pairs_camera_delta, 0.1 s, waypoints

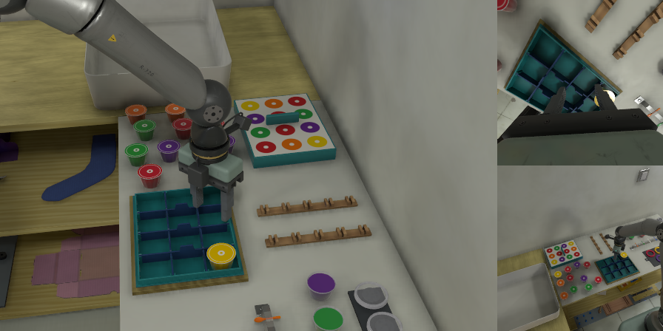R -68 76 1161, -1 80 60, 82 35 -46, 56. Camera 843, 1 -80 -60

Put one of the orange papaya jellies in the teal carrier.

position x=-25 y=-60 z=+79 rotation rx=+0.4 ry=+0.1 rz=+0.2
